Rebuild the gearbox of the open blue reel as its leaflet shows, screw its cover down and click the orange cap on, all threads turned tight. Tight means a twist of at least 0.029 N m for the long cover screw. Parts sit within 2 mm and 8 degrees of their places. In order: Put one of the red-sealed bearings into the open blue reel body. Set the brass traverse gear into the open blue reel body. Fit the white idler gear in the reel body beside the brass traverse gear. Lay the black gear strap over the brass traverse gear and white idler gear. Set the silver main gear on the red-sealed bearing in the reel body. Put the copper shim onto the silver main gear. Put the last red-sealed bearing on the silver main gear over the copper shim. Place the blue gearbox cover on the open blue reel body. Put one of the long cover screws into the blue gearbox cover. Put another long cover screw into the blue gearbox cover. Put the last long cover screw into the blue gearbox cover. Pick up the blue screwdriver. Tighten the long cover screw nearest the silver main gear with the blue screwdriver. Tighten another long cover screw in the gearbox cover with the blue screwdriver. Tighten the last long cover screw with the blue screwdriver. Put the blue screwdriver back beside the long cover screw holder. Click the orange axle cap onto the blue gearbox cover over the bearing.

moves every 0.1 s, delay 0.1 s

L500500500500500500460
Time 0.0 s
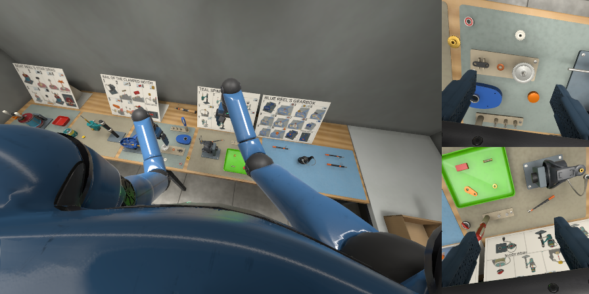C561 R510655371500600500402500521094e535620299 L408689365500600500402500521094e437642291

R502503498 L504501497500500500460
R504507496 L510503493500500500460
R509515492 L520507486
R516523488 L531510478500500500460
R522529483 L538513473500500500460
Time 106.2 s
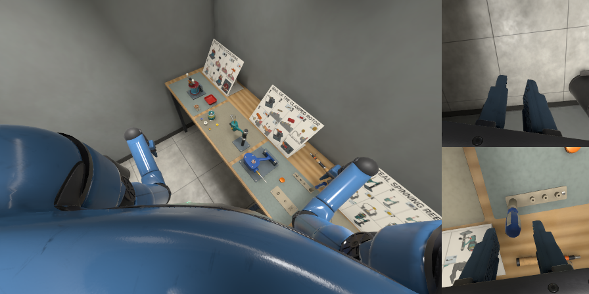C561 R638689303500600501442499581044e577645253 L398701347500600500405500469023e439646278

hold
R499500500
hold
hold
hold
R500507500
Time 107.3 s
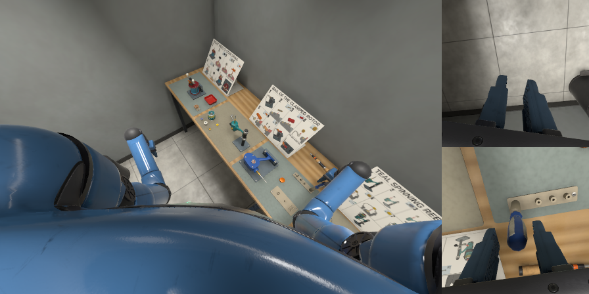C561 R640700303500600500442500581044e578645253 L398701347500600500405500469023e439646278

R500523500
R500515500
R500506500
R500501500
hold
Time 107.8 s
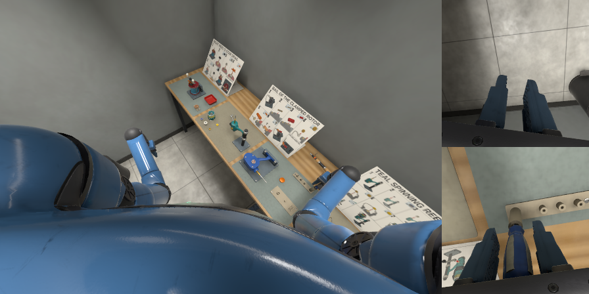C561 R640711303500600500442500581044e578645253 L398701347500600500405500469023e439646278

R500500500500500500460
R500500500500500500460
R500499500500500500460
hold
R500500500500500500463
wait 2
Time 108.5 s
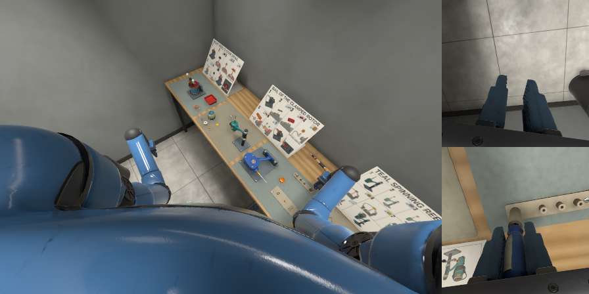C561 R640711303500600500442500581024e578645253 L398701347500600500405500469023e439646278

hold
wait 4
R500491500
R500481500
R500470499
R499463500500498500500
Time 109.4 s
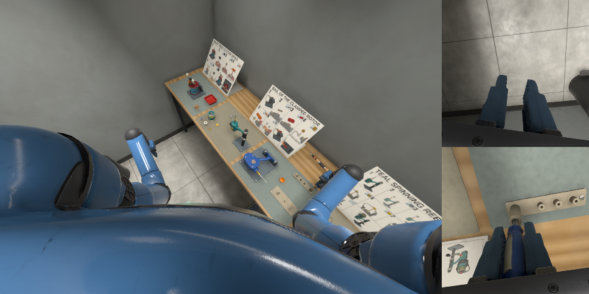C561 R640707303500600500442500581024e577645253 L398701347500600500405500469023e439646278

R492466503500487500500
R483473507499475500500
R476482509499468501500
R472490511499465501500
R469494512499464500500
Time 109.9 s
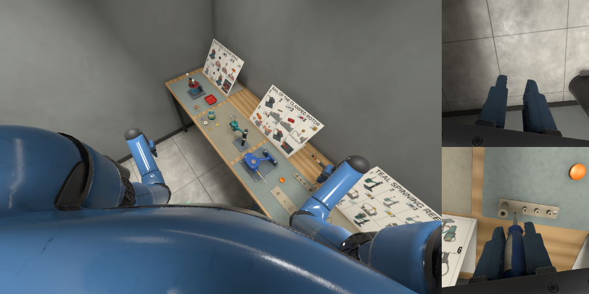C561 R632690306500600500415500552024e575646253 L398701347500600500405500469023e439646278

R469495513500463500500
R469496512500463501500
R469496512499464501500
R469496512499464500500
R470497513500464500500
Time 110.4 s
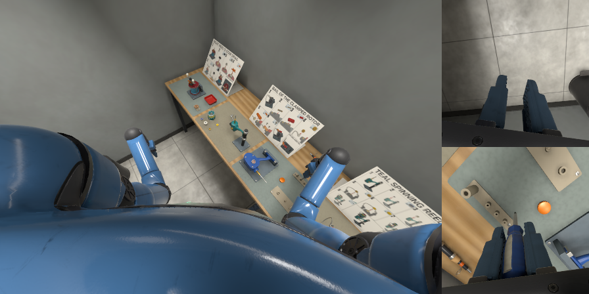C561 R616688313500600498400500491024e568647252 L398701347500600500405500469023e439646278

R469497513500463501500
R469497513500463501500
R469498512500464500500
R469498512500464500500
R469498512500464501500
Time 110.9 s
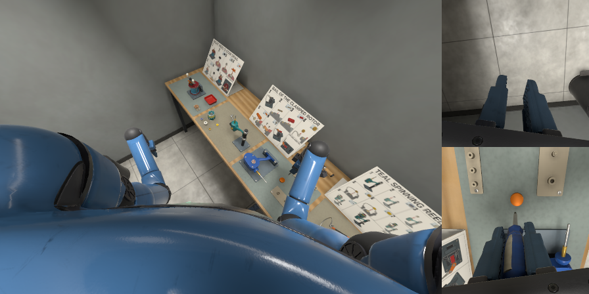C561 R597687320502600499435500424024e563648251 L398701347500600500405500469023e439646278

R468498512500464501500
R468498511501464500500
R468498510501463500500
R468498510500463501500
R468498509500464501500
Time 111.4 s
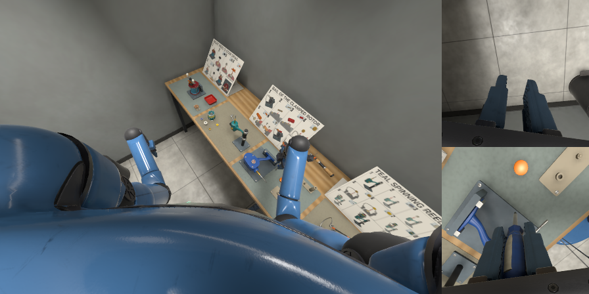C561 R579686326502600500501500400024e560648251 L398701347500600500405500469023e439646278

R468499508500464501500
R467499508500464501500
R467499508500464501500
R467500506500464500500
R468501505500465500500
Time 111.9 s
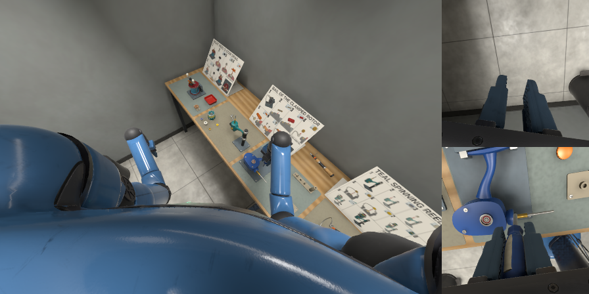C561 R561685331501600501565500424024e557647253 L398701347500600500405500469023e439646278

R471502504499467501500
R479505503499475501500
R487506502500484501500
R495503501500492500500
R499501500500497500500
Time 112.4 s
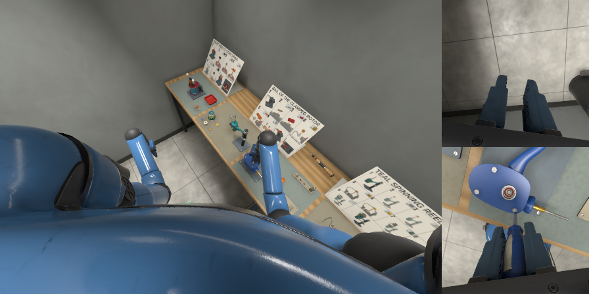C561 R549687333500600500593500463024e555647255 L398701347500600500405500469023e439646278

hold
hold
R500503499
R501506499
R501507500
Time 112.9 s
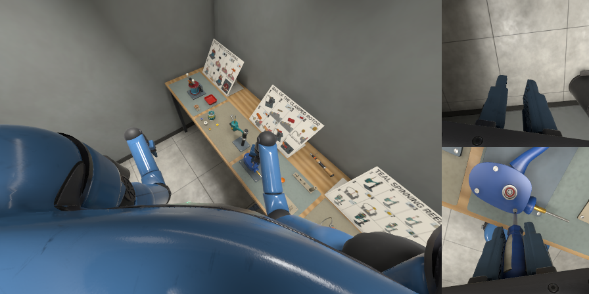C561 R549689333500600500593500464024e555647255 L398701347500600500405500469023e439646278

R500507500500504500500
R500505500500525500500
R500504500500547500500
R500504500500557500500
R500504500500559500500
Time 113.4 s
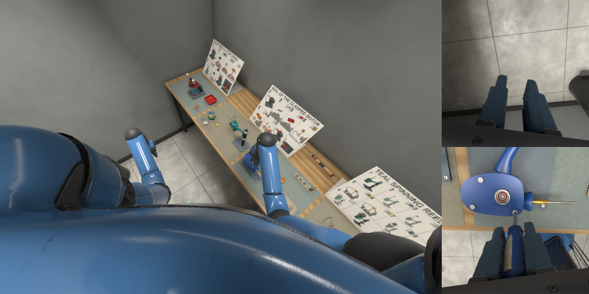C561 R549690333500600500566500425024e555647256 L398701347500600501405500469023e439646279

R500504500500559500500
R500504500500559500500
R501504500500560500500
R501504500500560500500
R501504500500559500500
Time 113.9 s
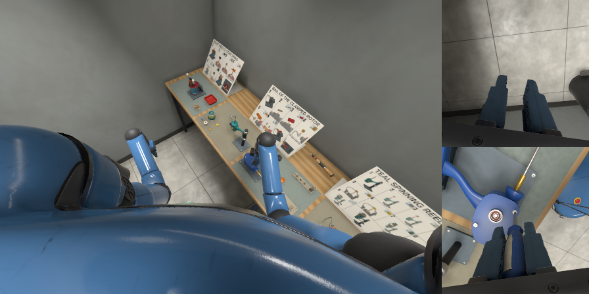C561 R549690333500600500460500408024e555647255 L398701347500600500405500469023e439646279

R501504500500559500500
R501504500500559500500
R501504500500559500500
R501504500499559500500
R501504499499559500500
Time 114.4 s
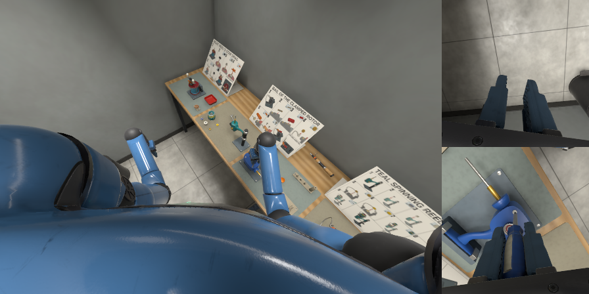C561 R549690333500600501401500484024e555647255 L398701347500600500405500469023e439646279

R501504499500559500500
R501504499500559500500
R501504499499560500500
R501504499499560500500
R501504498499559500500
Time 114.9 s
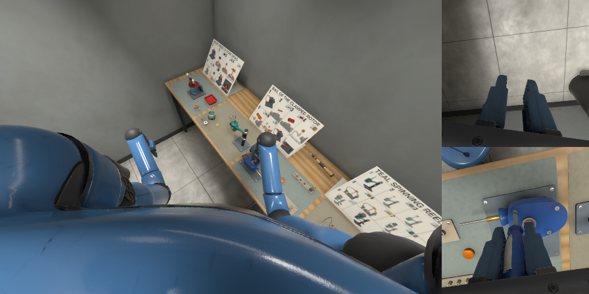C561 R549690334500600501443499582024e555647255 L398701347500600500405500469023e439646279

R500504498500559500500
R500504498500559500500
R500504499499559501500
R500504499499559501500
R500504499500555500500
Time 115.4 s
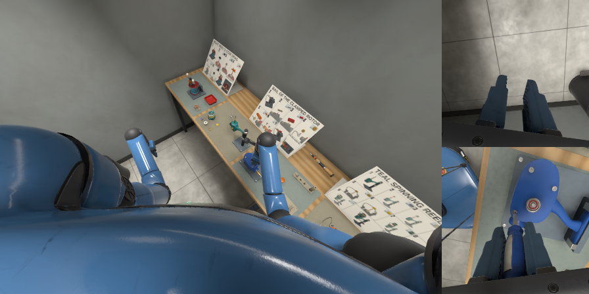C561 R549690333500600500559500581024e555647255 L398701347500600500405500469023e439646279

R500504499500534500500
R500504499500512501500
hold
hold
R499501499499500500500
R499498499499496500500
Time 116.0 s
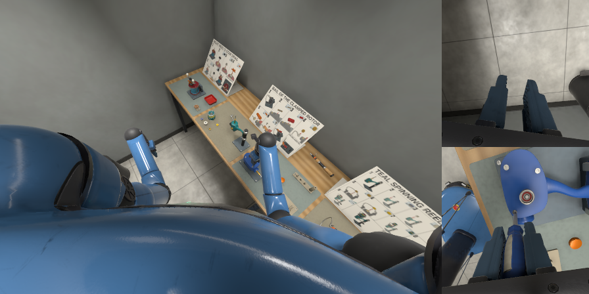C561 R549690333500600501587500550024e555647255 L398701347500600500405500469023e439646279

R500497500499475500500
R501498500500453500500
R500499500500444500500
R500499500500442500500
R500499500500442500500
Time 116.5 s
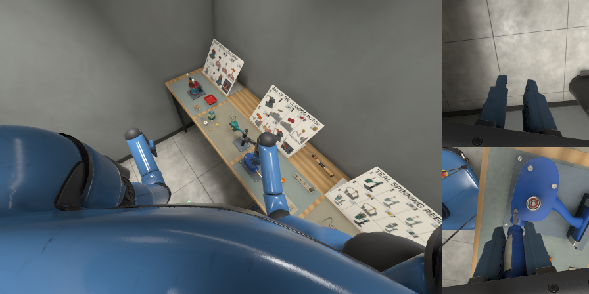C561 R549690333500600500543500590024e555647255 L398701347500600500405500469023e439646278

R500500500500442500500
R500500501500442500500
R500500501500442500500
R500500500500441500500
R500500500500442500500
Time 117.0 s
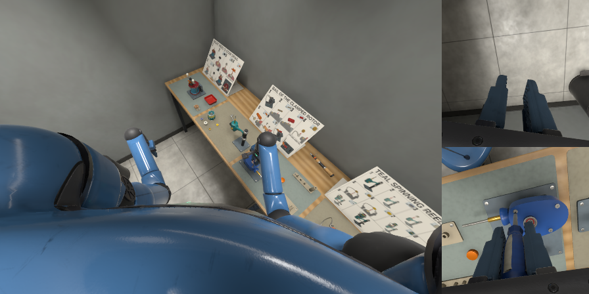C561 R549690333500600500438500578024e555647255 L398701347500600500405500469023e439646278

R500499500500442500500
R500499500500441500500
R499500500500442500500
R499500500500442499500
R499500500500441499500
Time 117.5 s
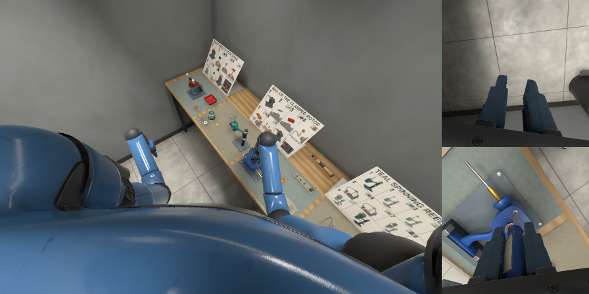C561 R549689333500600500401500489024e555647255 L398701347500600500405500469023e439646278

R500499499500442500500
R500499499500442500500
R500500499500442500500
R500500500500441500500
R500500500500441500500
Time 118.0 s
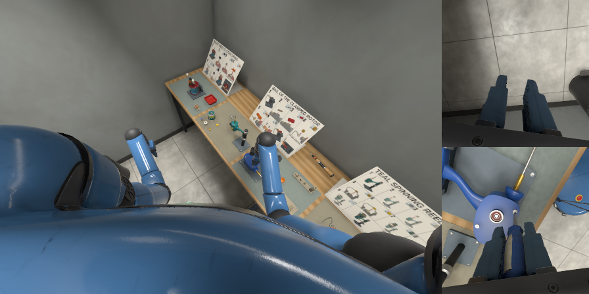C561 R549689333500600500467500406024e555647255 L398701347500600500405500469023e439646278

R500500499500442500500
R500499499500442500500
R500499499500442500500
R500500500500446500500
R500502500500466500500
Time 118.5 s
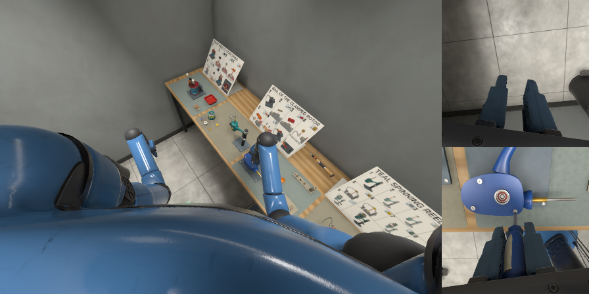C561 R549689333500600500578500437024e555647255 L398701347500600500405500469023e439646278

R500504500500492500500
R500503500500523500500
R500502500500547500500
R500502500500557500500
R500502500500560500500
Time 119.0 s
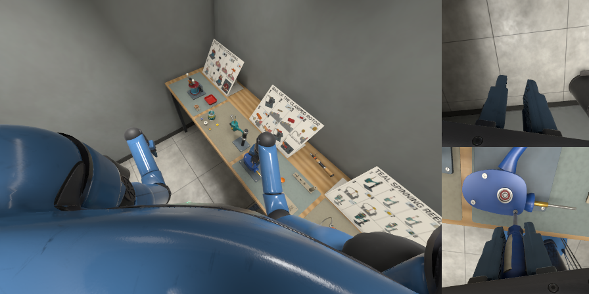C561 R549690333500600500581500441024e555647255 L398701347500600500405500469023e439646279

R500502500500560500500
R501502500500560500500
R501502500500559500500
R501502500500559500500
R501502500500560500500
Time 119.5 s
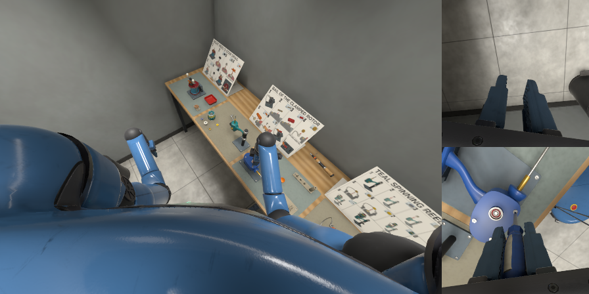C561 R549690333500600500472500404024e555647255 L398701347500600500405500469023e439646278

R501502500500560500500
R501502499500559500500
R501502499500559500500
R501502499500560501500
R501502499499560501500
